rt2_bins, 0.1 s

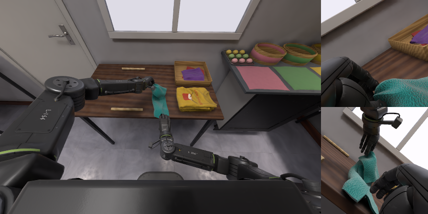R 438 -3 798, 61 8 -79, 79 1 62, 44, tips 13 11 105, 18 68 106, 4 67 105, -11 68 102, -23 70 92. L 690 54 861, 28 -29 -92, -94 12 -32, 7, tips 14 -29 104, 18 -50 107, 3 -47 105, -11 -41 103, -23 -42 92. Base. Head 0 54. Camera 127 0 1383, 59 0 -81, 0 -100 0

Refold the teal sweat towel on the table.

0 129 128 127 127 128 129 117 128 128 128 128 128 128 128 128 128 128 128 128 128 128 128 128 128 128 128 128 128 255 128 128 128 128 128 128 128 128 128 128 128 128 128 128 128 128 128 128 128 128
